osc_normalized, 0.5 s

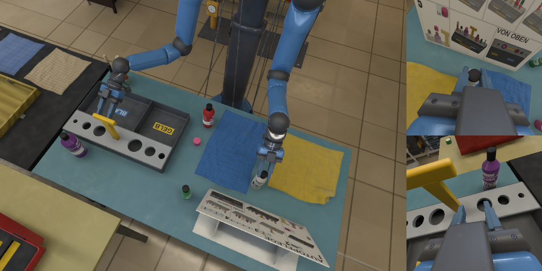R 598 -427 975, 83 -5 -56, -8 -100 -2, 44. L 586 307 969, 66 12 -74, 18 -98 0, 27. Base. Camera 973 182 1911, -43 -16 -89, -38 92 2

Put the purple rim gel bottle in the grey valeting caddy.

[0.425, -0.393, 0.170, 0.004, 0.296, -0.034, 0.06, 0.000, 0.000, 0.000, 0.000, 0.000, 0.000, 1.00, 0.000, 0.000, 0.000]
